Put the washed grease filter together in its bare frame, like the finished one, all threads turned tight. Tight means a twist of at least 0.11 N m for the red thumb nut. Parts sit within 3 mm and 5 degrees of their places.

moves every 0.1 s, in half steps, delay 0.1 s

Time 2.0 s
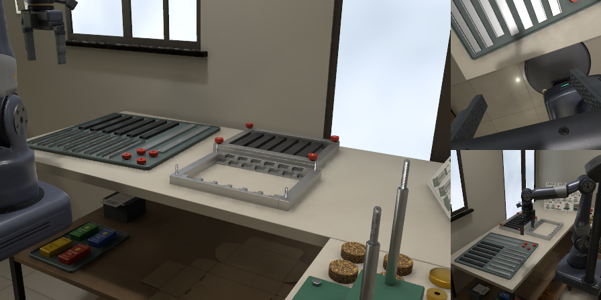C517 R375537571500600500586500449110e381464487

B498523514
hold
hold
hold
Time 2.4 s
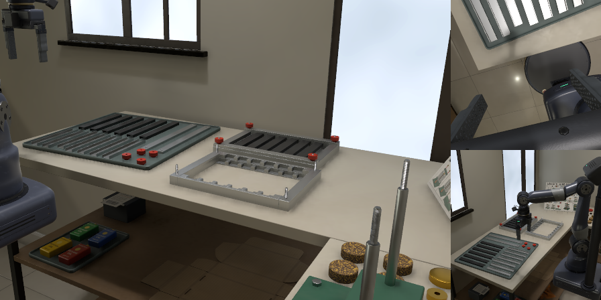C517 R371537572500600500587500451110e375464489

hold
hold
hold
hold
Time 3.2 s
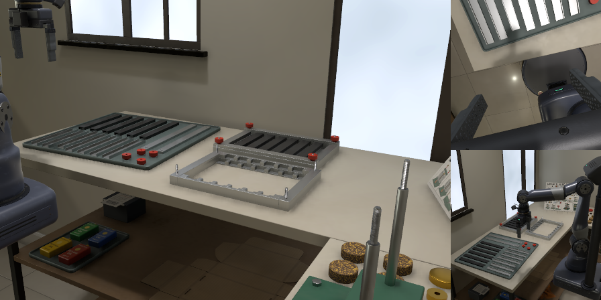C517 R378536573500600500592500460110e376464490

R572492507500474500500
R570492509500478500500
R560492507500486498500
R544494504
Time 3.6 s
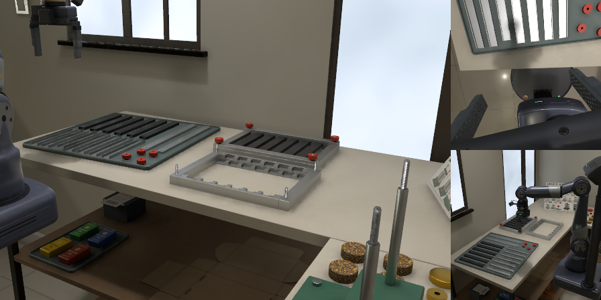C517 R392534575500600500597500475110e377464493

R524496502
hold
hold
hold
R510518496500502500460
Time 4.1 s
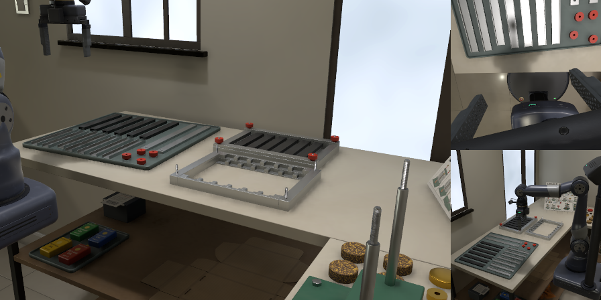C517 R395534576500600500597500476110e377464494

R522540492500504500460
R534562488500506500460
R540576488500508500460
R546586486500510500460
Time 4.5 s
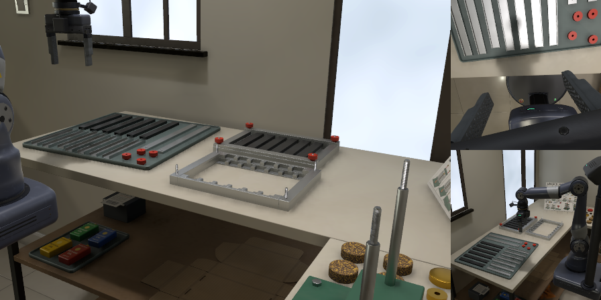C517 R401546574500600500596500472079e379464496

R548588486500512500460
R548590486500512500460
R548590486500510500460
R548590486500510500461
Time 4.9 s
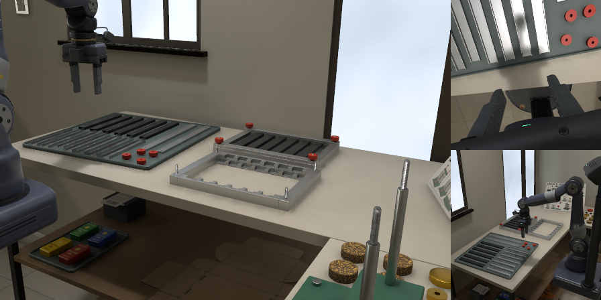C517 R411564572500600500593500464047e384466504

R546588486500510500500
R542584486500508500500
R538578488500506498500
R528562492502504498500
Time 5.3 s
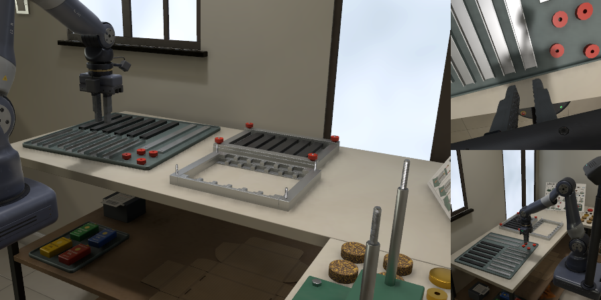C517 R420583570499600499591500458013e392470515

R516544494
R508522496
hold
R500498498500500500500
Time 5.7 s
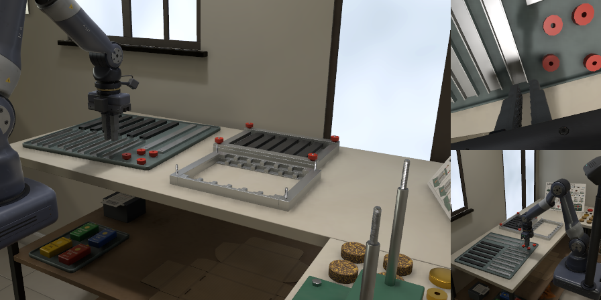C517 R424591569500600500590500457013e394472518

hold
R502502502
R508522518
R516542532
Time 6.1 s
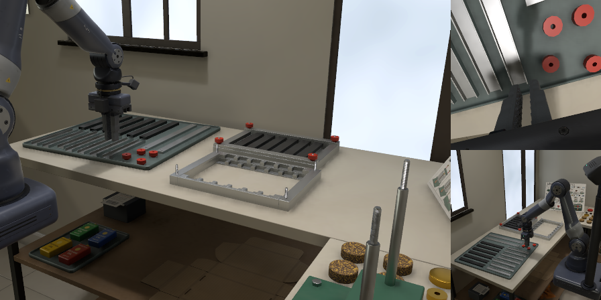C517 R424593570500600500590500457013e396473520

R512554526
R506552512500500500500
R500536500
R500514498
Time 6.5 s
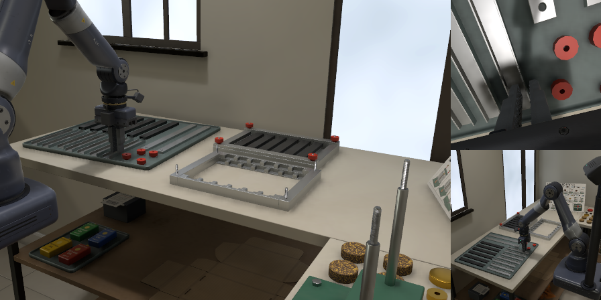C517 R426603574500600499590500457013e400478529

R500502498
hold
R500500498500500500487
hold
hold
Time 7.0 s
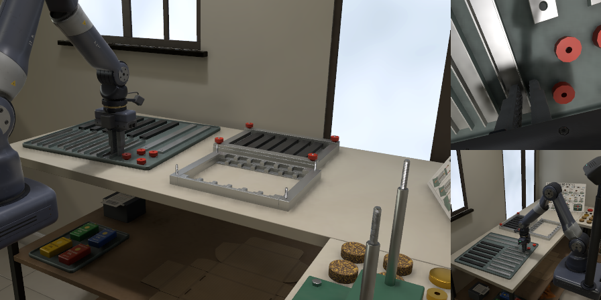C517 R426604574500600500590500457002e400479529

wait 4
R500498498
hold
hold
R502476496
R506454494
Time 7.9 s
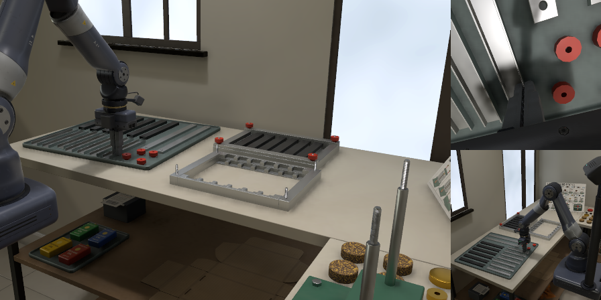C517 R426603574500600499590500457001e400478528

R518436486
R534432474500502500500
R556446459
R573470447500502500500
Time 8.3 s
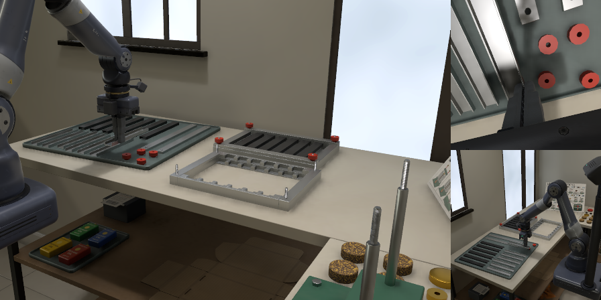C517 R431590570500600500590500456001e398473519

R583488441500504500500
R585496439
R585498439500502500500
R583498439500504500500
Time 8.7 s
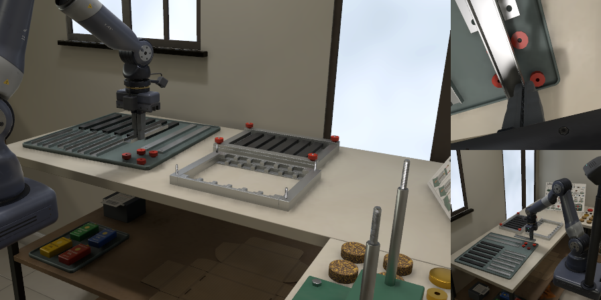C517 R451588556499600500589501455001e405473513

R583500439
R583500441498504498500
R581500441
R581500441500502498500
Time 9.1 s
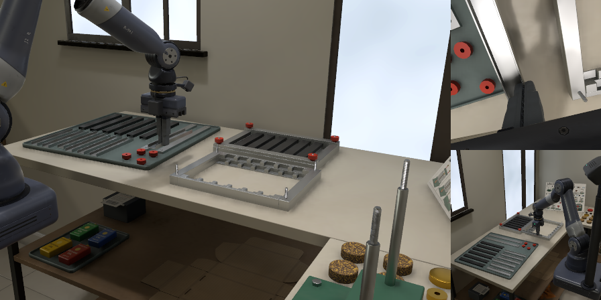C517 R470588544499600499588500452001e414476510

R577500445500502500500
R569502449500502500500
R552506461
R534508474
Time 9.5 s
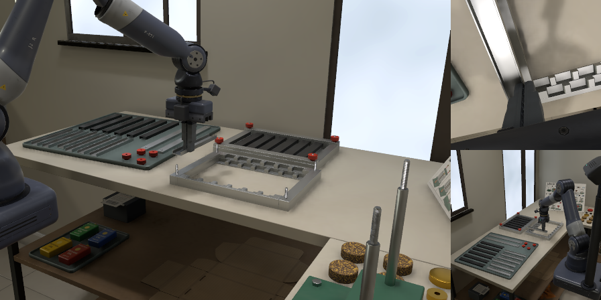C517 R483588534499600500587501451001e423479506

R518506486
hold
hold
hold
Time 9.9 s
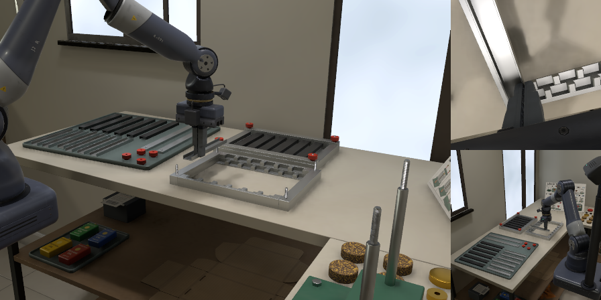C517 R487589531500600500587500451001e425480506

hold
hold
R498498502
hold
hold
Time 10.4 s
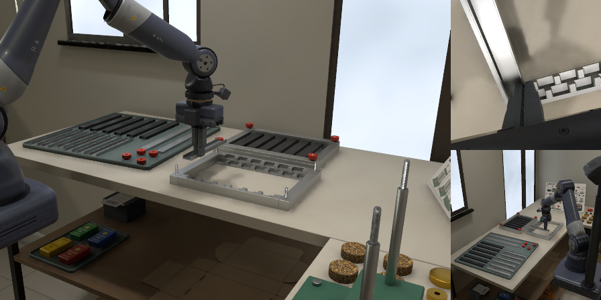C517 R487589532500600500587500451001e424480506

hold
R500518500
R502536502
R502540502
R500530500
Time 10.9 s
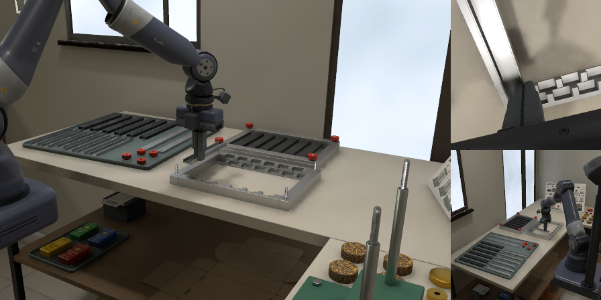C517 R487594532500600500587500451001e427483507

R498516498
hold
hold
R500500500
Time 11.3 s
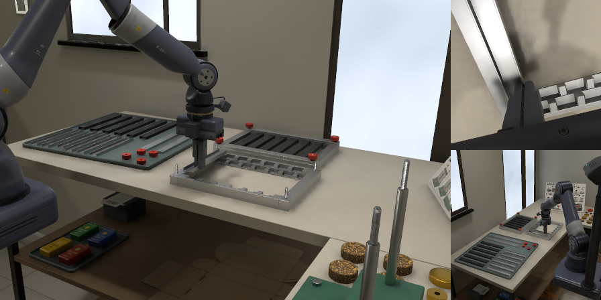C517 R487597532500600500587500451001e428484508

R500504500
R500506498
R500508498
R500510498
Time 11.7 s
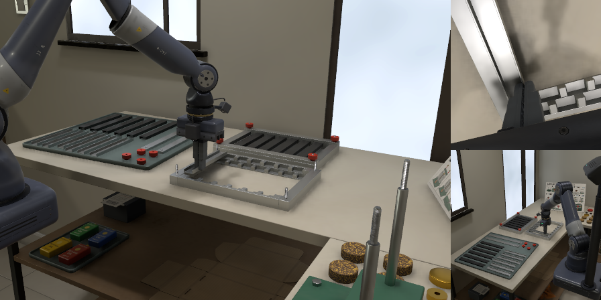C517 R487599532500600500587500451001e429484508

R498510500
R498510500
R498510500
R500510498
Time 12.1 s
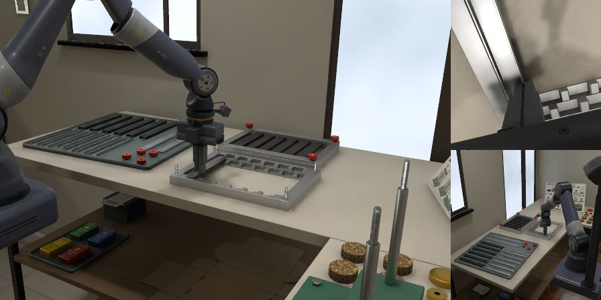C517 R487602532500600500587500451001e430485509

R500510498
R498510500
R498512500
R500512498
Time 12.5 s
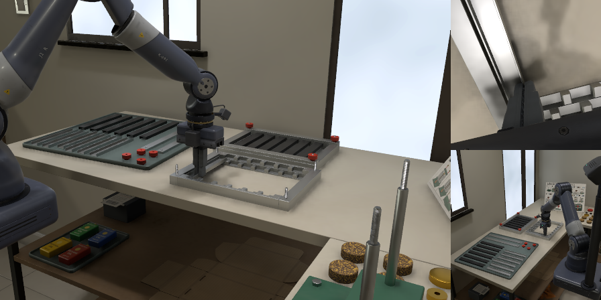C517 R487604532500600500587500451001e432487509

R500504498
hold
hold
R500500500500502498510
R500500500500502498509
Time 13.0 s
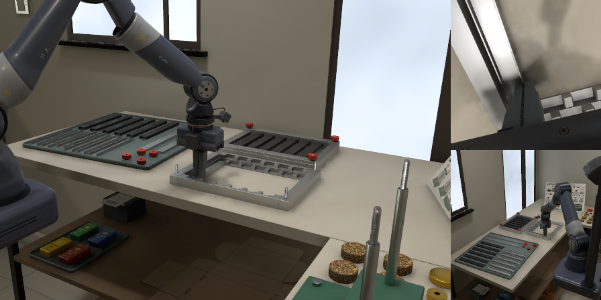C517 R488604532500600500587499450007e432487509

R498500500500500500500
hold
R498496498
R498476500
R494454502
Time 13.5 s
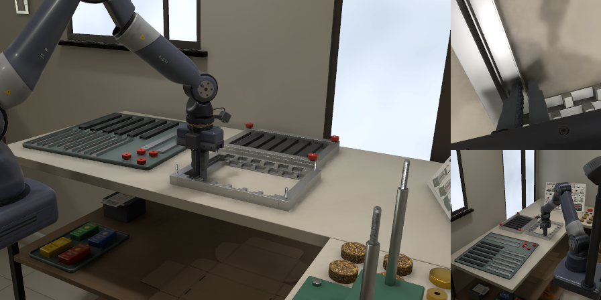C517 R487603532500600499587500451010e431486509

R480434512
R462428522500498500503
R440444535
R422468545500498500500
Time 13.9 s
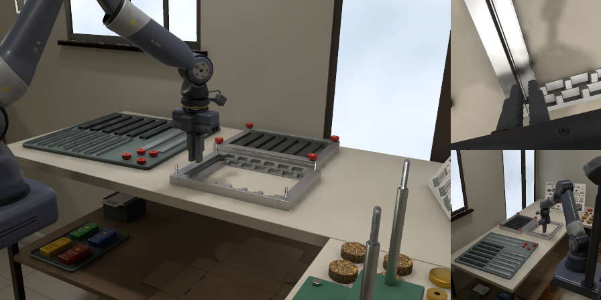C517 R479589537500600500587500451013e420478508

R413486549500498500500
R409496551500496500500
R411500551
R409500553
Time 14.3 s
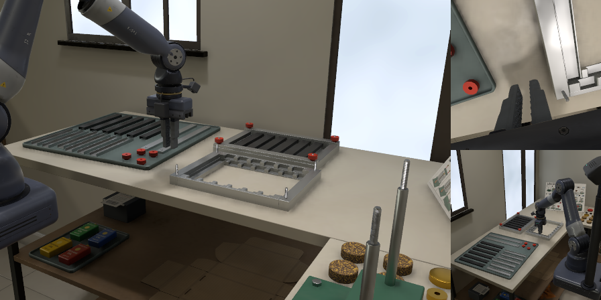C517 R463588546501600499588499453013e409474510

R411498551502498502500
R411500551502496500500
R411500551500496500500
R409500551
